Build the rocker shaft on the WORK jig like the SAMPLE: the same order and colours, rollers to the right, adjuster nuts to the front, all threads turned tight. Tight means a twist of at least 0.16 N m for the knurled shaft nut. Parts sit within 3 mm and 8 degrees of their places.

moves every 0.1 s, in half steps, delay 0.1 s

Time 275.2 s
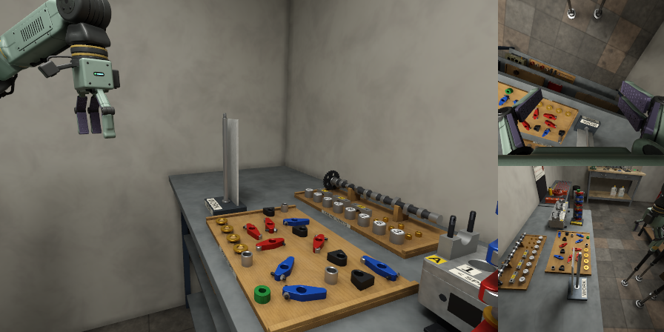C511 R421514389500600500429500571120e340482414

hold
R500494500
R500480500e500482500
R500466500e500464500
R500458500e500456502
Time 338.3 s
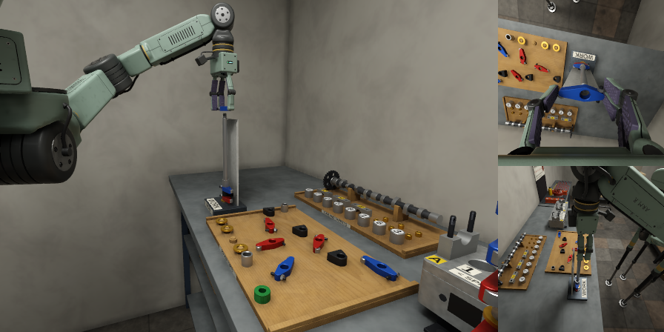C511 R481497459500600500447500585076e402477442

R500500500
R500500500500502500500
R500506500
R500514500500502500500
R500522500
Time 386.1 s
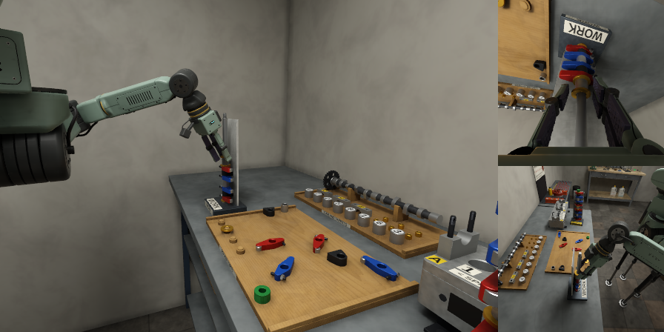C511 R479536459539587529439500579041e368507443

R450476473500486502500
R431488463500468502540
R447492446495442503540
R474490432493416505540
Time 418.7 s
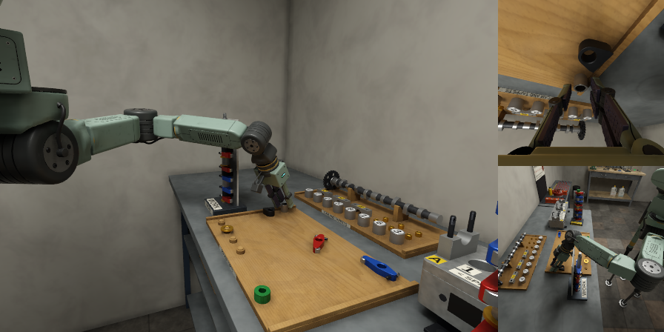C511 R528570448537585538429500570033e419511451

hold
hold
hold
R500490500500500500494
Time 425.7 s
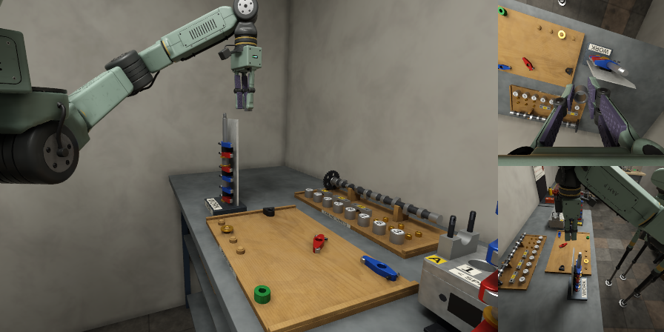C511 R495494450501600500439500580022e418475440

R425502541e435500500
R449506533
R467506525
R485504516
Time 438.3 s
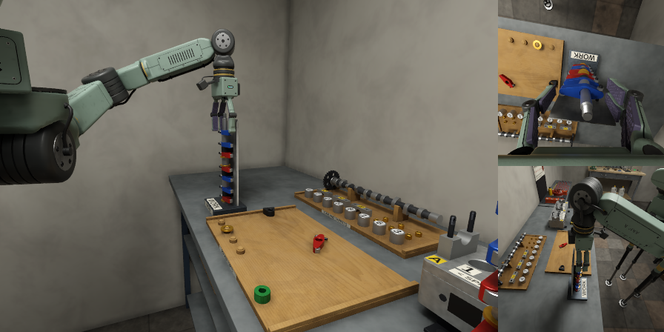C511 R481514459500600500449500586085e398485445

R486472489
R461488471
R438520450500498500500
R428548436500488498500
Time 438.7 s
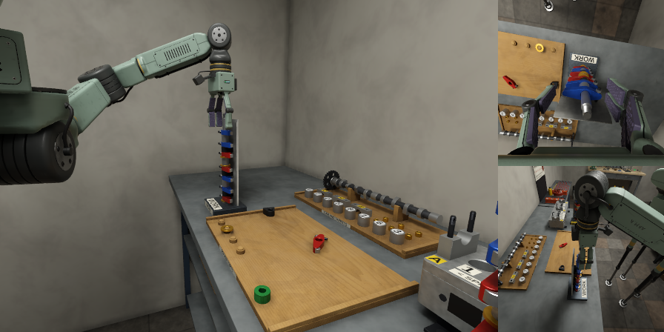C511 R477511456500600500449500586085e394484444

R438566428503476496460e411522484
R485580426505462493500e445512488
R536582435510448488500
R576582451515438484500
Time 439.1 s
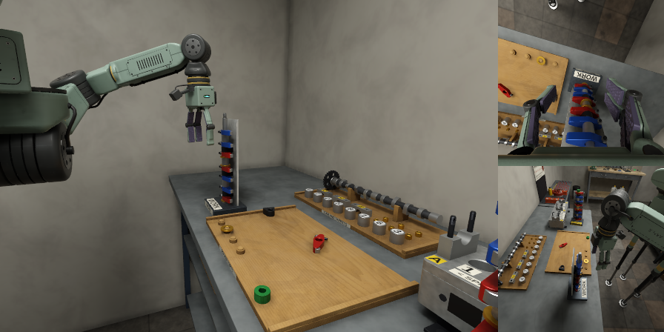C511 R466523442503600504435499576080e378488442

R595574468521432484500e578486516
R606570487525428486500e613496525
R611570502526428489500e637520529
R608570520526430492500e649522517
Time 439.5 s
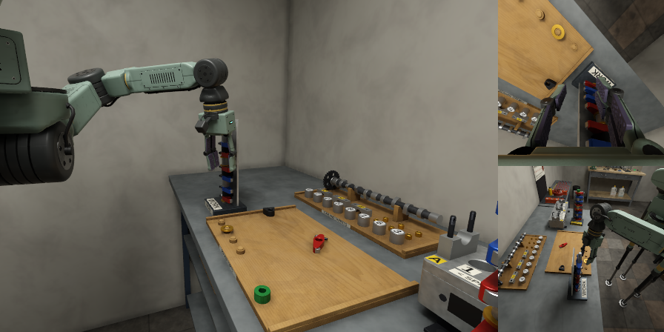C511 R484539435507597521407499538046e392485445

R604570531523434494500e646518502
R595564538519444497500e632520491
R587562538513454498500
R565560532506468499500
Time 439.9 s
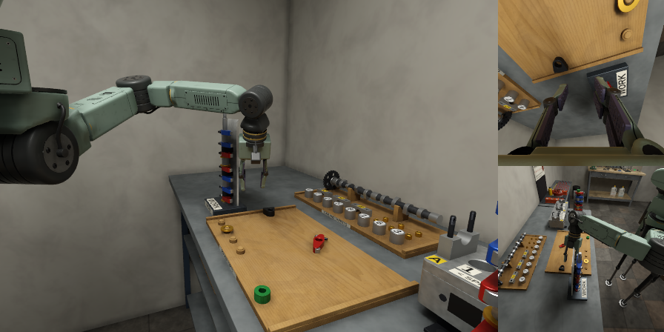C511 R506554440496593538400499492045e423490446

R543554522504482499500e552520491
R520542512e525508494
R508530503
R500520500
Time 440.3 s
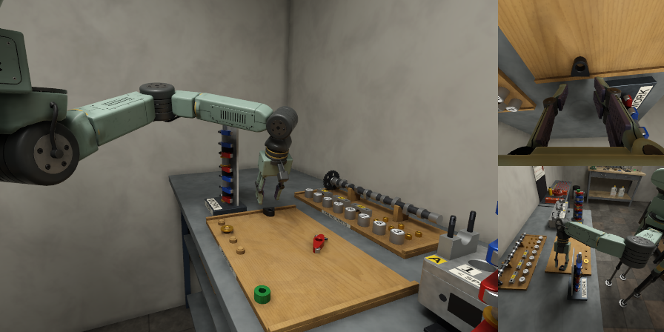C511 R516565445490591540403500476045e435494443

R500510500
hold
hold
hold
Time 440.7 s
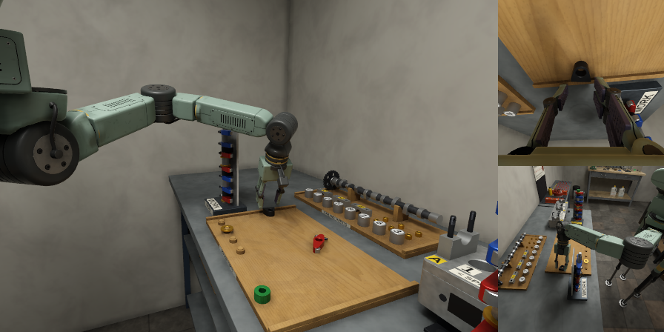C511 R516568445491591540403500476045e436496444

R500508500
R500514500
R500518500
R500518500
R500516498
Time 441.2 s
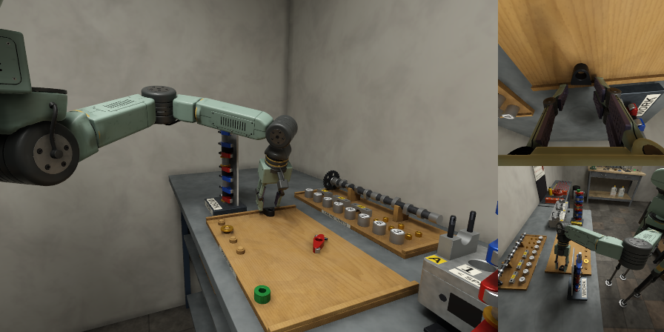C511 R516570445491591540403500476045e436497444

R500510498
R500506500
hold
hold
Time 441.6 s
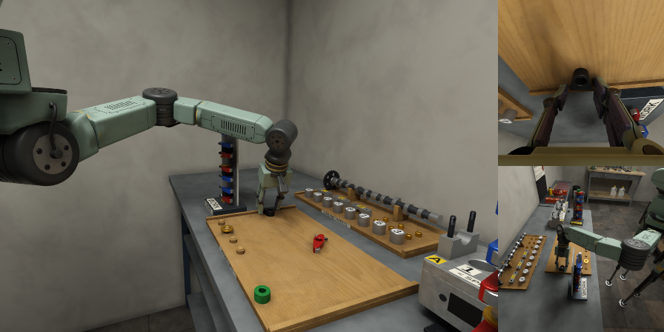C511 R516572444491591540403500476045e436498444

R500500500500500500490
hold
hold
hold
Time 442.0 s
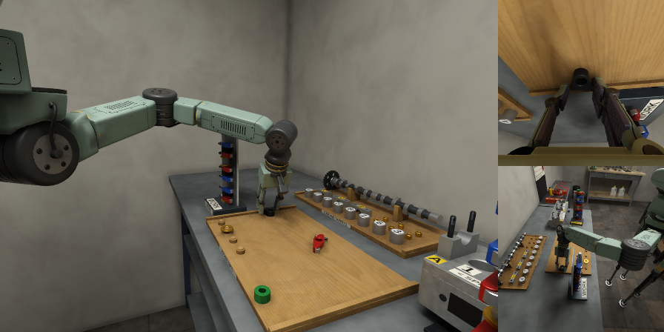C511 R516573444491591540403500476037e436498444

R500496500500500500494
R500476500
R499458494
R489458461
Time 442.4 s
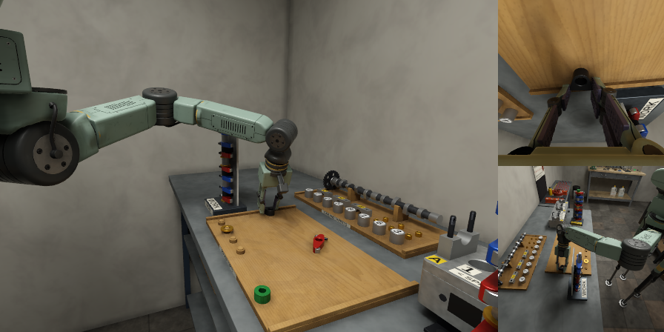C511 R516571444491591540403500476035e436497444

R480476429
R482506432
R489530457
R495540481
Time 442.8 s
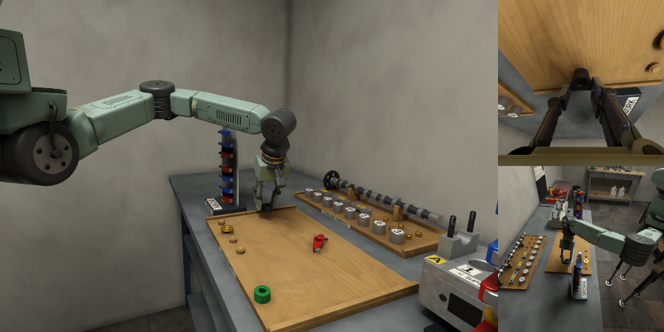C511 R513566433491591540403501477035e436493443

R499532492498500502510
R500518498
hold
hold
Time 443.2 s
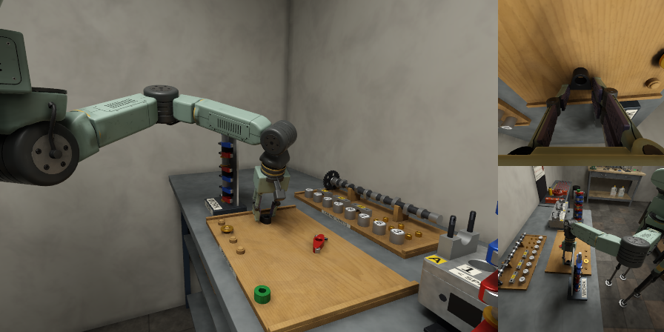C511 R512572431490591540403500476041e438496443

hold
hold
R500480500496500497500
R500458500492498497500
R498438498483494495497
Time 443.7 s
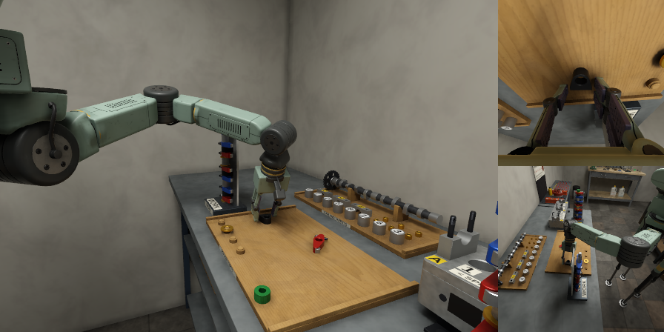C511 R512571431491592539403500476045e437496443

R501432496471490493500
R501430496465482490500
R501440494464476487500
R507484483466470486500
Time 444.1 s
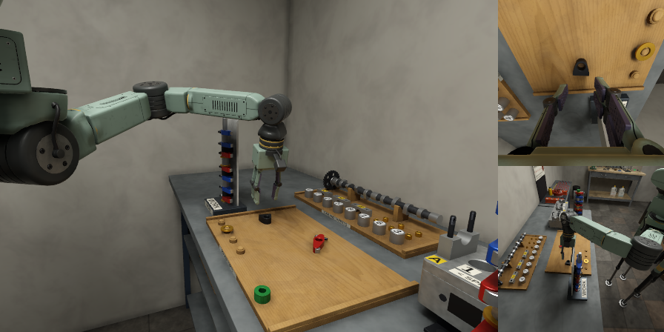C511 R512557430493598521405500469045e430493445

R514534476472470487500
R511564482483476493500
R505568493494486497500
R500554498
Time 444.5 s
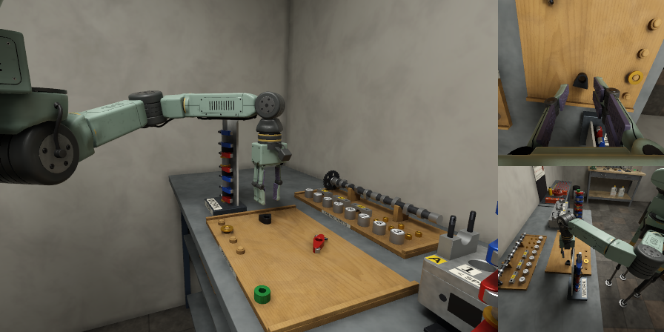C511 R514561427500600500413500451042e426500448

R500538500
R500520500
R500510500
hold
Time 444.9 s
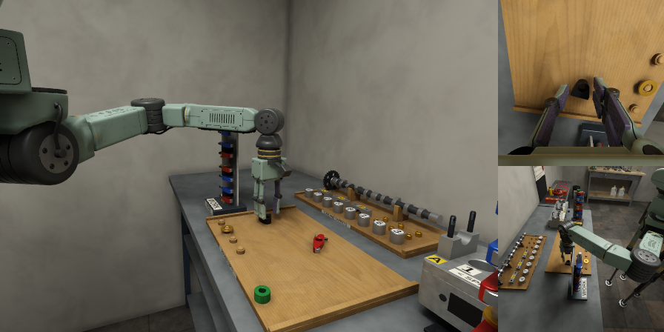C511 R514569426500600500414500449042e426504448

hold
hold
R502508500
R502518498
R500520498
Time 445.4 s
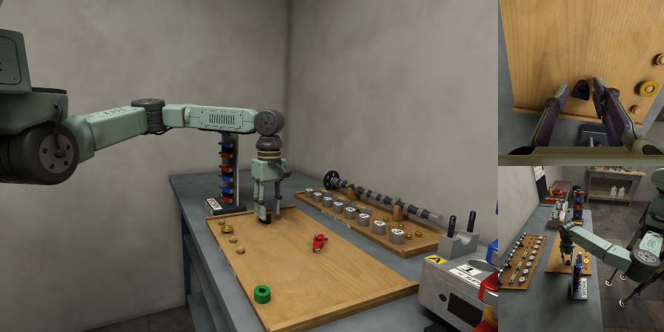C511 R514570426500600500414500449042e426505448

R500514500500500500490
R500508500
hold
R500500500
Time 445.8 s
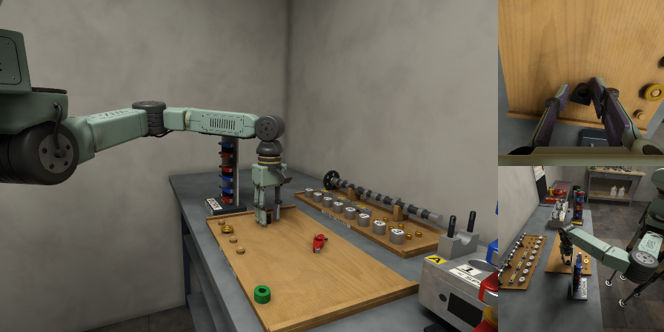C511 R514573426500600500414500449038e427506449

R500496502500500500496
R500480500
R500460500500500500495
R498436502500502500500
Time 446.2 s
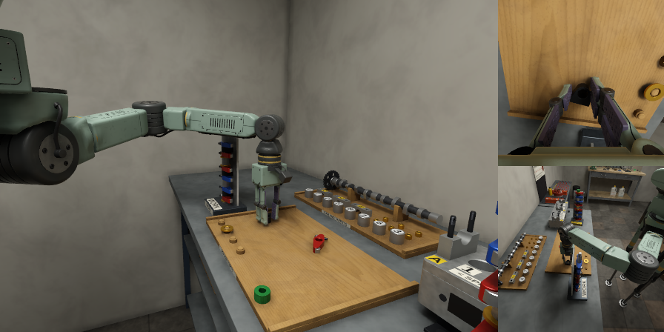C511 R514572426500600500414500449031e427505448

R497414504500506500500
R495392505500520500500
R490380508500536502500
R485378514500548502500
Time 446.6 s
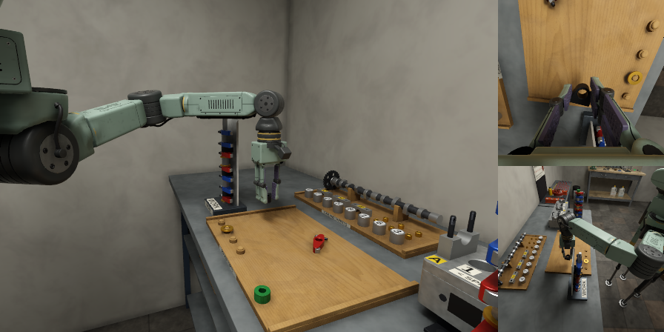C511 R514554427501600500411501455031e425497447

R480376519500556500500
R475382524500562500500
R471380527500568502500
R466384532500570502500
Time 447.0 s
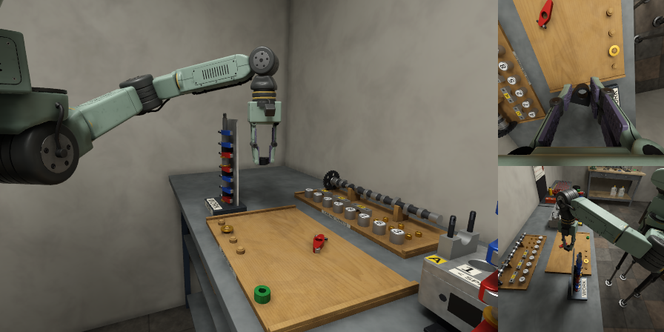C511 R510528431501600500400501493031e423488445

R461388538500570500500
R453392546502568500500
R446404553502564502500e472458485
R434432563502560502500e450454483
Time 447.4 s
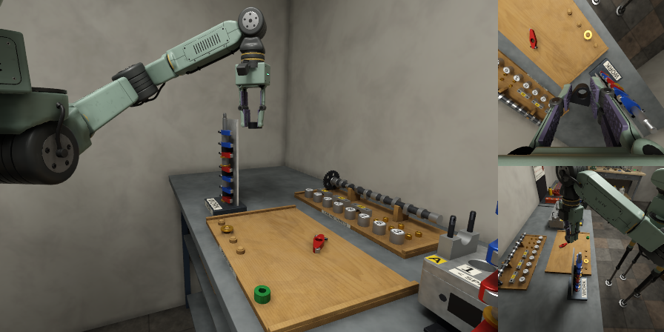C511 R502504438501600500409501542031e420482443

R426460572500552500500e435464486
R430484571500540500500e438482493
R443496559500528500500e453494500
R458504543502516502500e467500500
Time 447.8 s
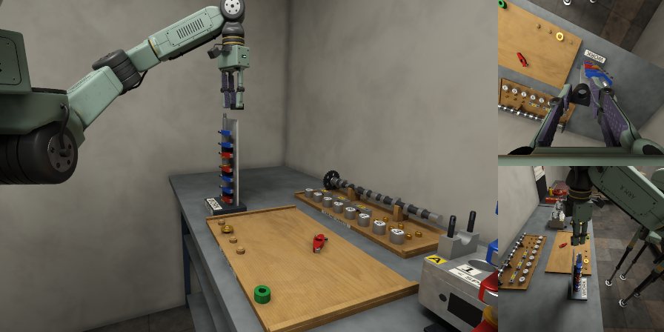C511 R487494452501600499431501572031e408475440

R473506528
R487504516502502500500
R495502507
hold
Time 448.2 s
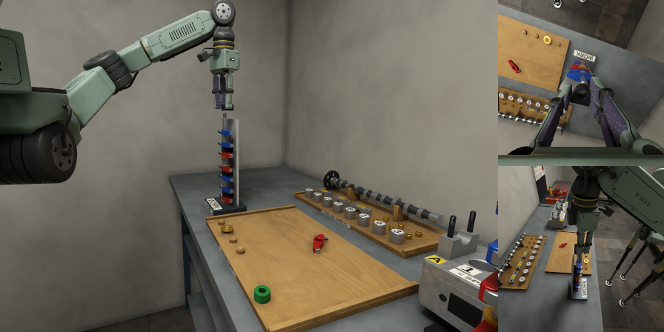C511 R481495459500600500436500577031e403475441

R500500500
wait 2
R498506500
R498514500500502500500
R498522500
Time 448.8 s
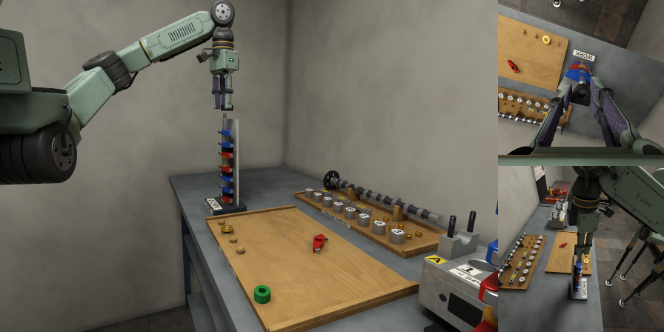C511 R481495460500600500437500577031e402475441

R500526500
R500528500
R500528502
R500530502
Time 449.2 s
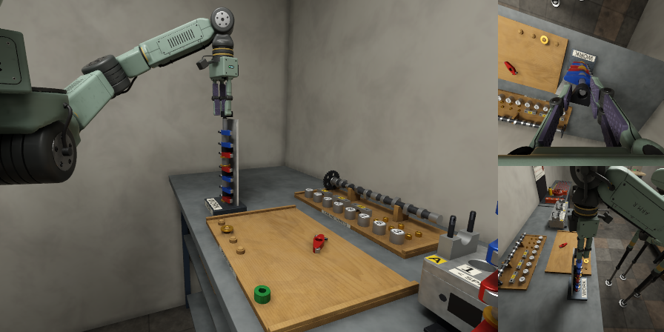C511 R480500460500600500437500578031e401478442

R500530500
R500534500
R500532500498500500510
R500520500498500500509
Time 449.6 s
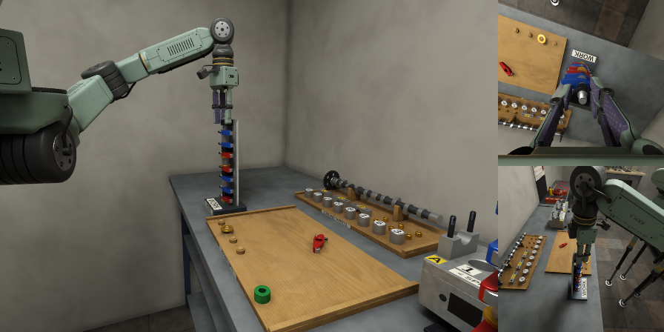C511 R480507460500600500437500578031e399482444

R500508500500500500500
hold
hold
hold
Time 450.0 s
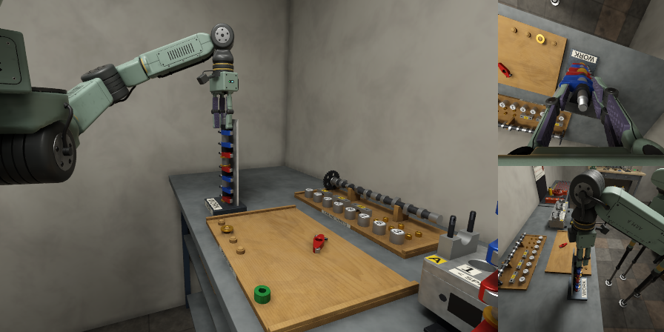C511 R480510460500600500437500578040e398483444

R496482497
R485468493
R455480480
R427506464500504500500
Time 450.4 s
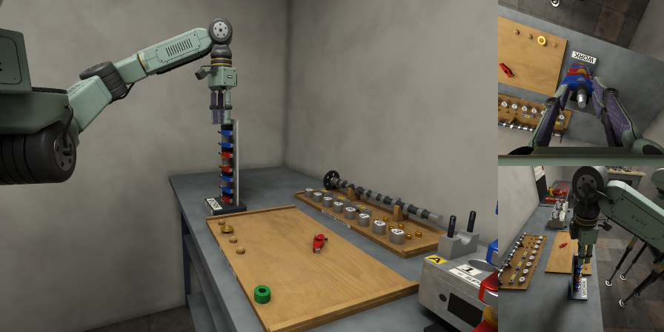C511 R478506459500600500437500578040e398482444

R437530442500512500500
R475544422500520500500e458520498
R535546419500526502500e517512509
R581540423498530502500e570504517
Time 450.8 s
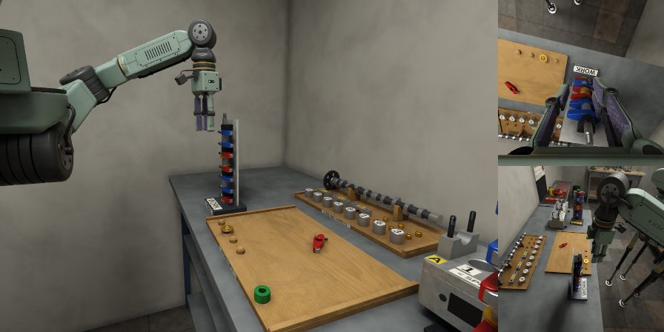C511 R469512446501600501445499584040e385485443

R606534430498534502500
R609530436498536500500
R607530436498538500500
R610534433500540500540
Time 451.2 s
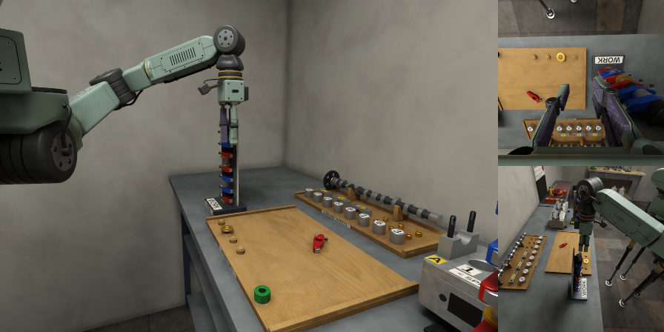C511 R490519431500600500468500595040e403486446

R606536432500540498540
R602538431500540498540
R600542429500540498540
R601546427500540498540
